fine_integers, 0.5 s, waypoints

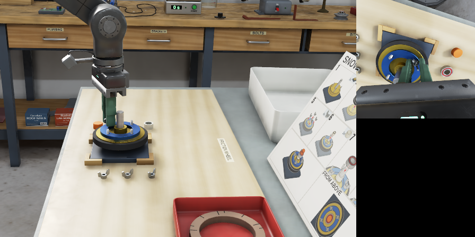R 503 25 81, 0 1 -100, -37 93 1, 15. Base. Camera 581 -1016 500, 7 93 -37, 100 -7 4
50334,2522,8089,5915,-30834,-88,1492,0,0,0

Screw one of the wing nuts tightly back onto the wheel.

50308,2525,9930,8538,-30223,-86,2008,-8,22,-1
